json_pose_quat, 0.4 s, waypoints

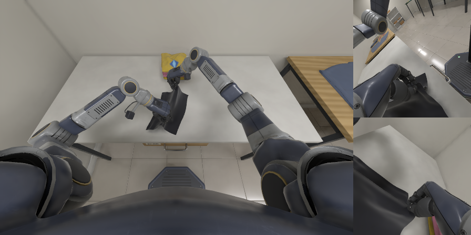R 618 18 887, 0 2 -100, 25 97 2, 0, tips 14 42 125, 22 51 126, 4 51 126, -13 47 121, -27 49 110. L 389 67 887, 0 -1 -100, 16 99 -1, 0, tips 18 -45 122, 24 -56 125, 4 -52 124, -13 -50 122, -28 -52 109. Base. Head 0 60. Camera 101 1 1415, 50 0 -87, 0 -100 0
{"right": {"position": [0.618, 0.018, 0.887], "rotation": [0.002, -0.128, -0.992, -0.011], "gripper": 0.000, "thumb": [0.014, 0.042, 0.125], "index": [0.022, 0.051, 0.126], "middle": [0.004, 0.051, 0.126], "ring": [-0.013, 0.047, 0.121], "little": [-0.027, 0.049, 0.110]}, "left": {"position": [0.389, 0.067, 0.887], "rotation": [0.001, 0.080, 0.997, -0.006], "gripper": 0.000, "thumb": [0.018, -0.045, 0.122], "index": [0.024, -0.056, 0.125], "middle": [0.004, -0.052, 0.124], "ring": [-0.013, -0.050, 0.122], "little": [-0.028, -0.052, 0.109]}, "base": [0.000, 0.000, 0.000], "head": [-0.002, 1.048]}

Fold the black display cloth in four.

{"right": {"position": [0.619, 0.028, 0.909], "rotation": [0.001, -0.104, -0.994, -0.014], "thumb": [0.020, 0.078, 0.105], "index": [0.019, 0.030, 0.116], "middle": [0.005, 0.039, 0.120], "ring": [-0.013, 0.048, 0.121]}, "left": {"position": [0.385, 0.064, 0.909], "rotation": [0.001, 0.064, 0.998, -0.002], "thumb": [0.020, -0.070, 0.108], "index": [0.020, -0.040, 0.117], "middle": [0.005, -0.046, 0.120], "ring": [-0.013, -0.051, 0.122]}, "head": [0.000, 1.046]}
